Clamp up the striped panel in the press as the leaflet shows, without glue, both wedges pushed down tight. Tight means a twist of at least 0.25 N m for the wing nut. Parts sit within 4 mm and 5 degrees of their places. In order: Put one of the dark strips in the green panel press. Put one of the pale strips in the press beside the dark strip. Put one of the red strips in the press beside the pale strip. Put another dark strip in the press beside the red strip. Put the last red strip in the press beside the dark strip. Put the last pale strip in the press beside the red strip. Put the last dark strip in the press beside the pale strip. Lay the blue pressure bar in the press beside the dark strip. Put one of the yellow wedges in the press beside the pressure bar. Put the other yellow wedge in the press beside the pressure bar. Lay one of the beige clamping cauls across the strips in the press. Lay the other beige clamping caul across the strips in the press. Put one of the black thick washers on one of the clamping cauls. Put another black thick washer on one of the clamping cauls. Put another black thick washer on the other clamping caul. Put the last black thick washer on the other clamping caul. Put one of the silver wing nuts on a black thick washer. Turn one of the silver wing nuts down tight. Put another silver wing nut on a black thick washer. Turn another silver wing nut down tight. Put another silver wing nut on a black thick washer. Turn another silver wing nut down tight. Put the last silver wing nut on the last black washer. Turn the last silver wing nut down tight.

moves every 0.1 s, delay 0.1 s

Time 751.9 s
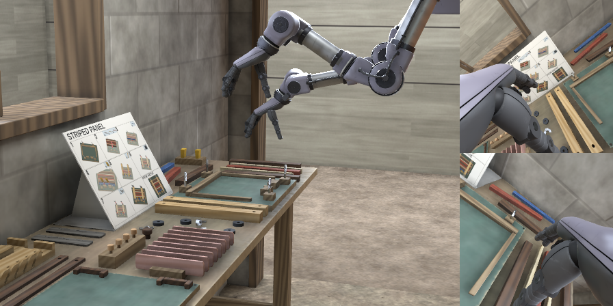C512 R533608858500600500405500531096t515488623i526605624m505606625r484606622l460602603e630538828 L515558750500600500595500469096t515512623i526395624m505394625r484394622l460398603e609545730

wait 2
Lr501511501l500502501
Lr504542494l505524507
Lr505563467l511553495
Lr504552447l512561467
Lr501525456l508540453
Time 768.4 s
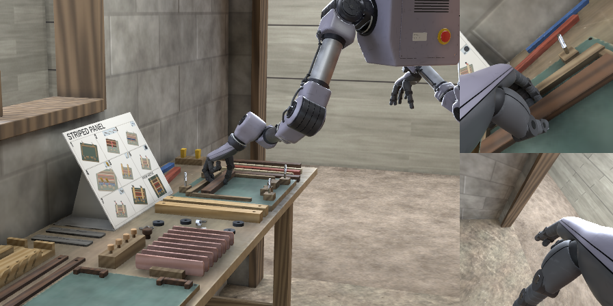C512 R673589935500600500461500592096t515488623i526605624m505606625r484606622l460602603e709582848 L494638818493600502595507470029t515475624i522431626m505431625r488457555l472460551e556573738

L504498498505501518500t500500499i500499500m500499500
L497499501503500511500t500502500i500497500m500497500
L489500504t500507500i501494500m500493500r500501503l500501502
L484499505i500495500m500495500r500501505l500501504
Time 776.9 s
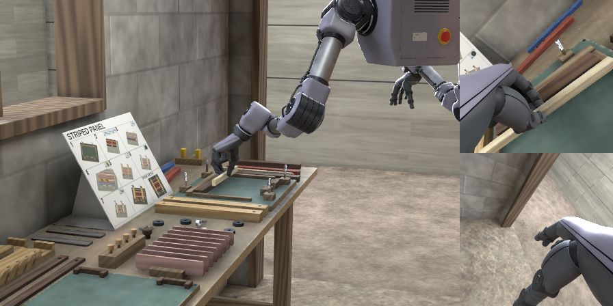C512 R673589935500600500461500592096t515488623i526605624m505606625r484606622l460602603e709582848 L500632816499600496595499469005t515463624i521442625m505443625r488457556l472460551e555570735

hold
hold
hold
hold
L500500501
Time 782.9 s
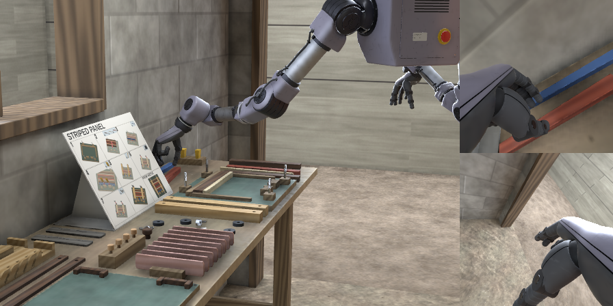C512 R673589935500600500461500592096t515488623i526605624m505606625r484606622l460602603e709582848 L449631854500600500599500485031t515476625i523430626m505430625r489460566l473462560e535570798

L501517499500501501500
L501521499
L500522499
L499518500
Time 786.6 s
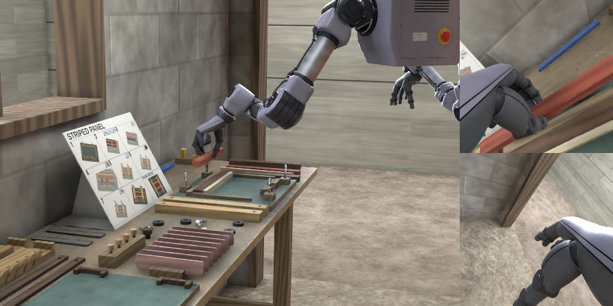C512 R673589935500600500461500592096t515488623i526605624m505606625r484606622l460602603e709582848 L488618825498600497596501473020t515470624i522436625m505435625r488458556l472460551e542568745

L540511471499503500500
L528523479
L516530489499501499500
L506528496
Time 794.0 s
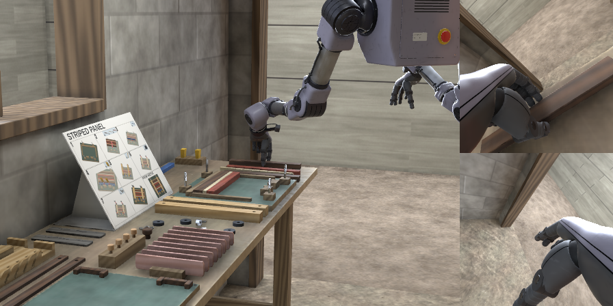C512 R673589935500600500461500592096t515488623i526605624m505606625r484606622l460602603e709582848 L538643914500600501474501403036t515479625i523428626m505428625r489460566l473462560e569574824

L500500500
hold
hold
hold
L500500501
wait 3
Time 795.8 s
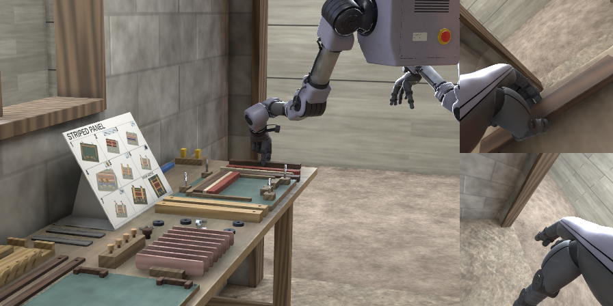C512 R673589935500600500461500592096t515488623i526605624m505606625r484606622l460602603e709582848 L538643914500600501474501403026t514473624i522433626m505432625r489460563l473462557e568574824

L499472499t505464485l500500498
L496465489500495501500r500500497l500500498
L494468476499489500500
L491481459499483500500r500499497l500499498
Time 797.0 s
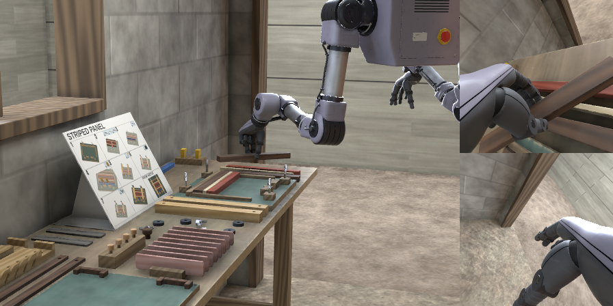C512 R673589935500600500461500592096t515488623i526605624m505606625r484606622l460602603e709582848 L525626864498600500547501412026t514474624i522433626m505433625r488458556l472460551e577588776

L486502445499476501500
L486503445499476500500
L485503444499476500500
L485503446499477501500
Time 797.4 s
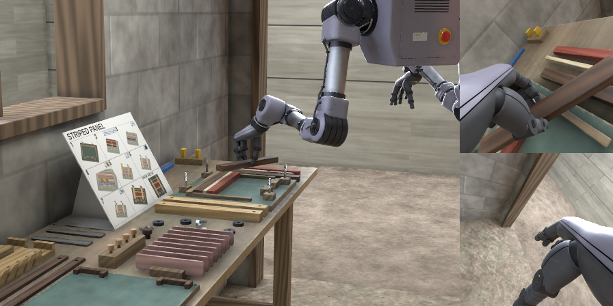C512 R673589935500600500461500592096t515488623i526605624m505606625r484606622l460602603e709582848 L518627840498600499575501434026t514474625i522433626m505433625r488457556l472460551e575584754

L486503447499477501500
L488502452499479501500
L489503459499482501500
L493509473499488500500
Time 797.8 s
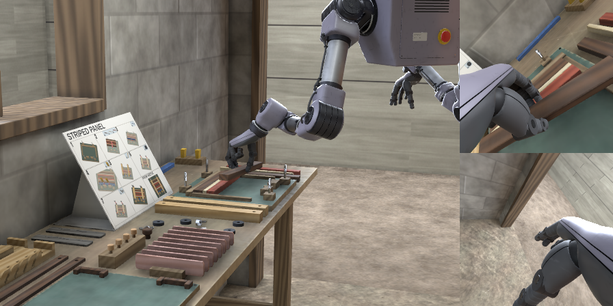C512 R673589935500600500461500592096t515488623i526605624m505606625r484606622l460602603e709582848 L513628818497600497592501462026t514474625i522433626m505433625r488457556l472460551e569575735

L496513486499494500500
L499510495
L500504498
hold
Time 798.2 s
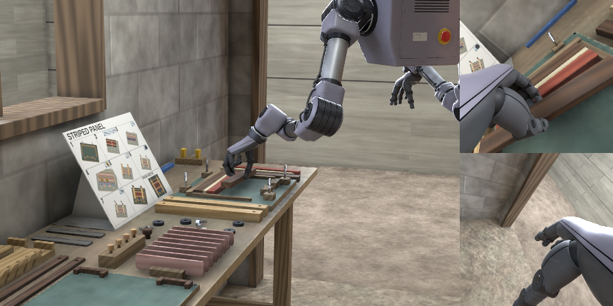C512 R673589935500600500461500592096t515488623i526605624m505606625r484606622l460602603e709582848 L511632812498600496595501470026t514474625i522433626m505433625r488457556l472460551e567572731

hold
L500505500500499499500
L500509500
L501510502501499499500
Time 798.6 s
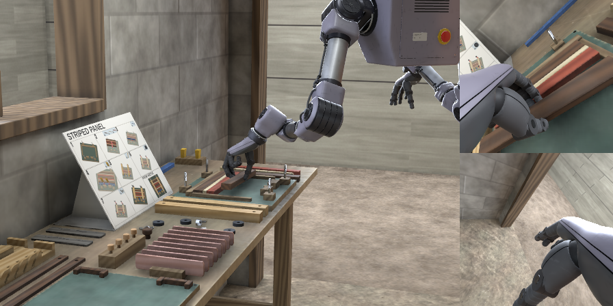C512 R673589935500600500461500592096t515488623i526605624m505606625r484606622l460602603e709582848 L511634811498600496596500470026t514474625i522433626m505433625r488457556l472460551e567572731

L502508503501499499500
L501505503501499499500
L500503503502500499500
L500504501503500499500
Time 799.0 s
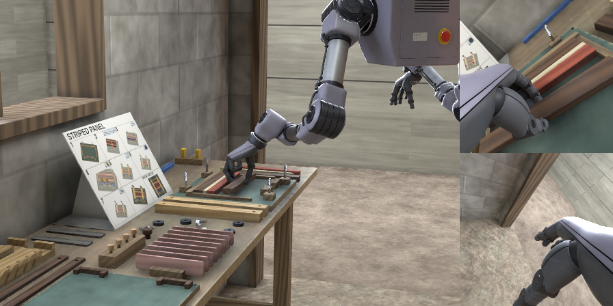C512 R673589935500600500461500592096t515488623i526605624m505606625r484606622l460602603e709582848 L512637813500600497596499471026t514474625i522433626m505433625r488457556l472460551e569574733

L500505500503500499500
L500503500
L500500500501500500500
hold
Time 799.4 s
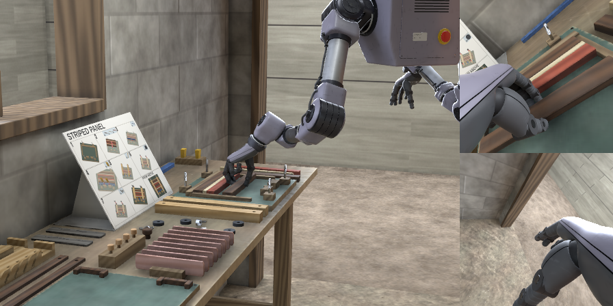C512 R673589935500600500461500592096t515488623i526605624m505606625r484606622l460602603e709582848 L512639813501600500596499471026t514474625i522433626m505433625r488457556l472460551e569573732

hold
Lt503480494i499511497m500509497
L501500500501500501500t499500500i500501500m500501500
L502498499502500508500t500501500i500499500m500499500
L503496498504501515500
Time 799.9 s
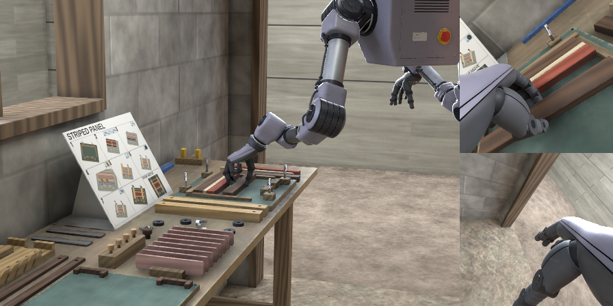C512 R673589935500600500461500592096t515488623i526605624m505606625r484606622l460602603e709582848 L512638813499600502596502471028t514476625i522433626m505432625r488457556l472460551e569573732

L505497497505501518500t500499500i500499500m500499500
L503498498505501517500t500500499i500499500m500499500
L496499501503501511500t500504500i500495500m500495500
L488500504t501507500i501494500m500493500r500502505l500501504
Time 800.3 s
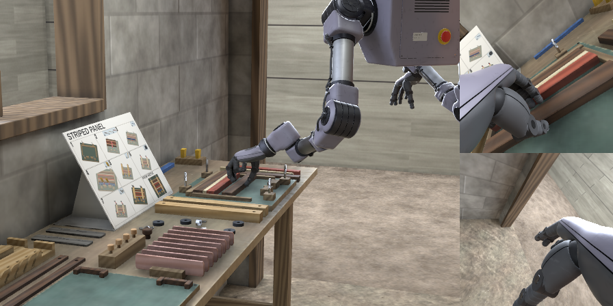C512 R673589935500600500461500592096t515488623i526605624m505606625r484606622l460602603e709582848 L512637812474596508592527471030t514476625i522431626m505431625r488457556l472460551e579573730

L483500505m500495500r500501505l501502505
L485500504t501503500m500498500r500501505l501502506
L489500503m500501500r500501506l500501504
L492500503t501499500m500501500l500501503
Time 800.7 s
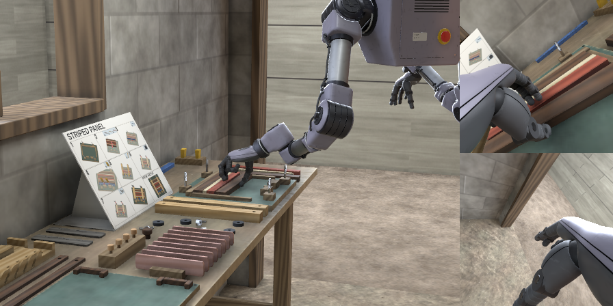C512 R673589935500600500461500592096t515488623i526605624m505606625r484606622l460602603e709582848 L506637814473596509591528471043t515483625i523425626m505425625r488459561l473462557e575574732

L495500502r500501504l500500502
Lt500498500
L503496499t500497499l500500501
L507493498t500496499
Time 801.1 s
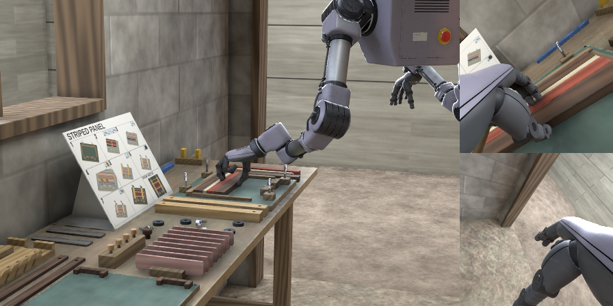C512 R673589935500600500461500592096t515488623i526605624m505606625r484606622l460602603e709582848 L504637815473596509591528471043t515483625i523425626m505426625r489460566l473462559e573574732

L506496498
Lt500499500
L500500500t500501501
hold
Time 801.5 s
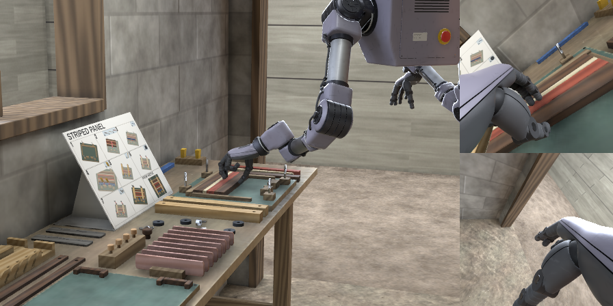C512 R673589935500600500461500592096t515488623i526605624m505606625r484606622l460602603e709582848 L506635814473596509591528471039t515480624i523425626m505426625r489460566l473462560e574573731

L500498500t500499500i500504499m500502500
L502490505499504499500t500495500i500505500m500505500
L505482513499509499500t500490498i500506499m500504499r500500499l500500499
L511485528498518497500t500499500i500501500m500501500r500500501l500500501
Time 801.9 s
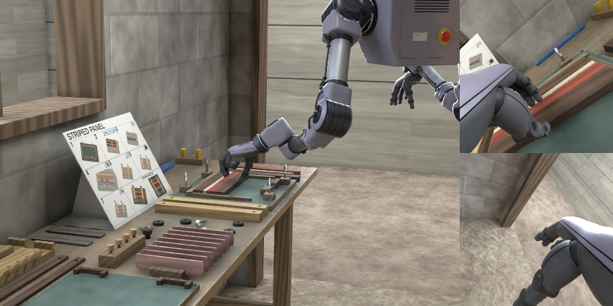C512 R673589935500600500461500592096t515488623i526605624m505606625r484606622l460602603e709582848 L507632816474596509590527467034t515478624i523429625m505429625r489460566l473462560e574573731

L516492542496527496500t500498500i500502500m500501500r500500501l500500501
L518496550496531496500t500502500i500499500r500500501l500500501
L519496552496532495500
L519497554496533495500l500500499
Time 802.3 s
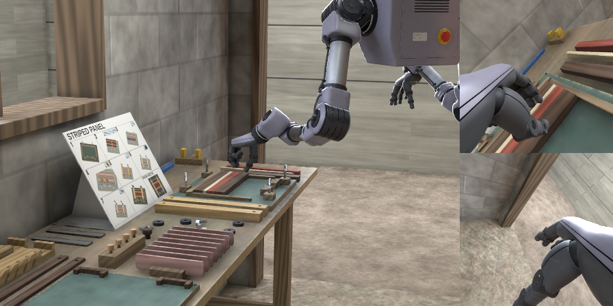C512 R673589935500600500462500592096t515488623i526605624m505606625r484606622l460602603e709582848 L514629834484598512572520433030t515475624i522431625m505430625r489460567l473462560e573576736

L520498555496534496500
L520499553495534497500
L520500553494534497500t500500501
L520502554494533497500
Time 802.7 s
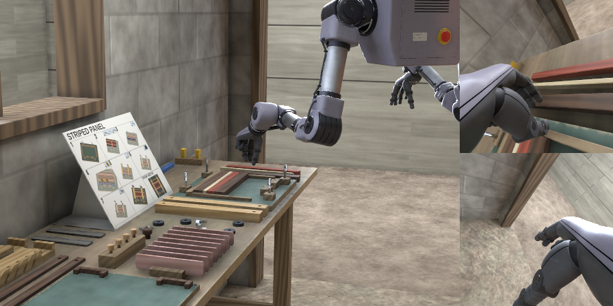C512 R673589935500600500462500592096t515488623i526605624m505606625r484606622l460602603e709582848 L523629857494599510530511405031t515476624i523430625m505430625r489460567l473462559e570584754

L519502552494532498500
L518502547495529499500
L516502541496525499500
L512503530497519499500
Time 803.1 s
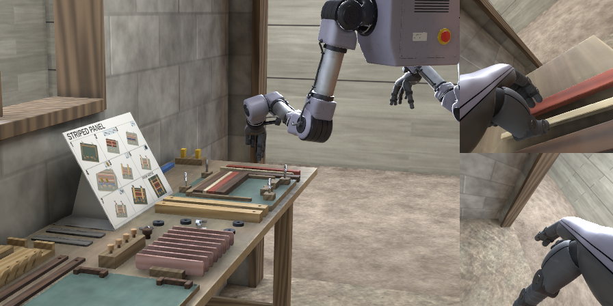C512 R673589935500600500462500592096t515488623i526605624m505606625r484606622l460602603e709582848 L531630878499600503485503401031t515476625i523430625m505430625r489460567l473462559e568587782

L508504521497513499500
L504503510498507499500
L502501503
hold
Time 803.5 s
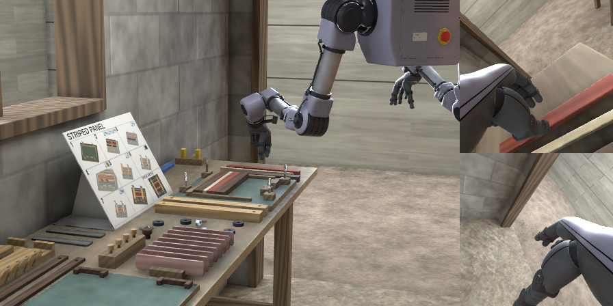C512 R673589935500600500461500592096t515488623i526605624m505606625r484606622l460602603e709582848 L535631886500600499468500405030t515476625i523430625m505430625r489460567l473462559e567585796

hold
L499509501
L499518501501499501500
L500522500
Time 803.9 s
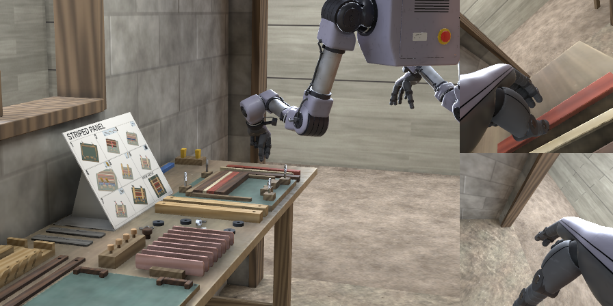C512 R673589935500600500461500592096t515488623i526605624m505606625r484606622l460602603e709582848 L534634886500600500469500405030t515476625i523430625m505430625r489460567l473462559e567585796

L500522500
L499517500
L499512500
L500507500
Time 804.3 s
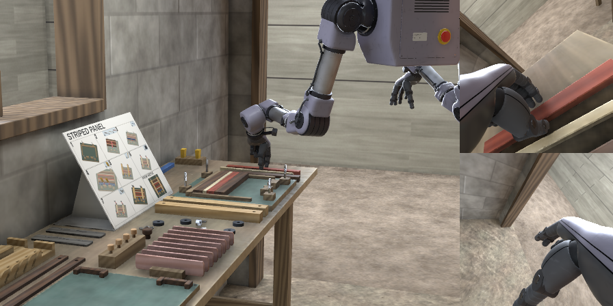C512 R673589935500600500461500592096t515488623i526605624m505606625r484606622l460602603e709582848 L534642886500600500469500405030t515476625i523430625m505430625r489460567l473462559e568585796

hold
L500500500
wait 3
Lt500496500i500503500m500503500
Lt500494500i500504500m500505500
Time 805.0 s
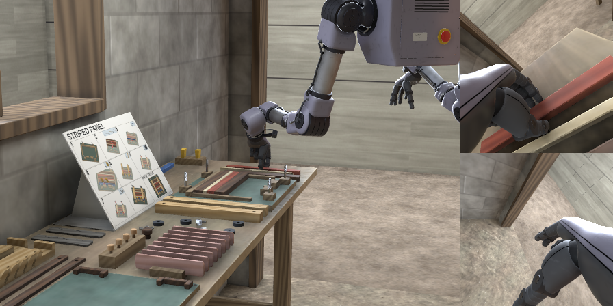C512 R673589935500600500461500592096t515488623i526605624m505606625r484606622l460602603e709582848 L534643886499600500469500405030t515476625i523430625m505431625r489460567l473462559e568585797

Lt500494500m500505500
Lt500499500i500504500m500505500
Li500504500m500500499
Lt500496499i500499500m500501499
Lt501482495i500504498m500506497r500500498l500500499
Lt503469489i499511496m500513495r500500497l500500497
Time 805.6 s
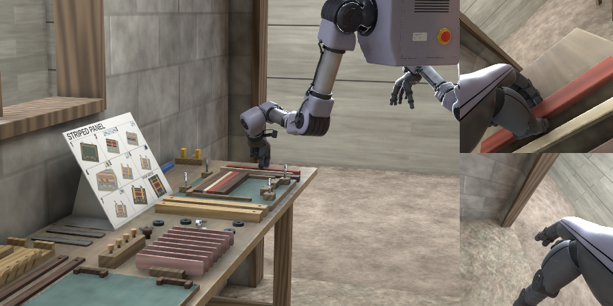C512 R673589935500600500461500592096t515488623i526605624m505606625r484606622l460602603e709582848 L534643886499600500469500405024t515473625i522435625m505434625r489460567l473462559e568585797

Lt504463483i499518494m500518492
Lt504465484m500519492r500500497
L500492500r500500497l500500498
L500478500l500500498
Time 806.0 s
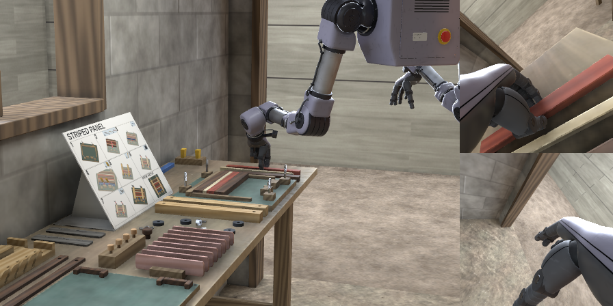C512 R673589935500600500461500592096t515488623i526605624m505606625r484606622l460602603e709582848 L534643886499600500469500405020t515469624i522434625m505434625r489460563l473462556e568585797

L498469495500497500500t505466485r500500497l500500498
L496466485500491500500l500499498
L495473472500484500500r500499497l500499498
L493486461500478500500
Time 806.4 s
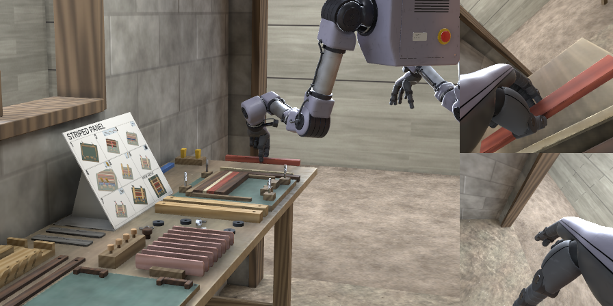C512 R673589935500600500461500592096t515488623i526605624m505606625r484606622l460602603e709582848 L533631883499600501475500403020t514469624i522434625m505434625r489460560l473462554e568586792

L491495455500474500500r500499498l500499498
L491498454499473501500
L490498453499472501500r500499498
L490498454500472501500
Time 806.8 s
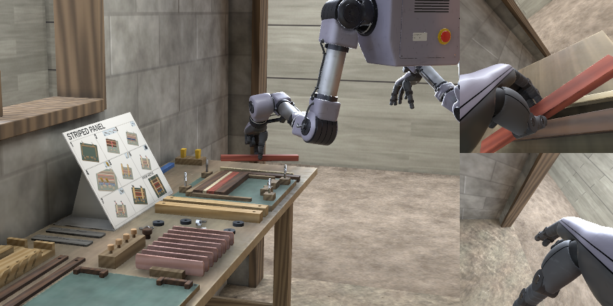C512 R673589935500600500461500592096t515488623i526605624m505606625r484606622l460602603e709582848 L530627865498600500512500401020t514469624i522434625m505434625r488459557l472461552e571587771

L490499454500473501500r500499499l500499499
L491501455499473501500
L490502454499472501500
L490502453499472501500
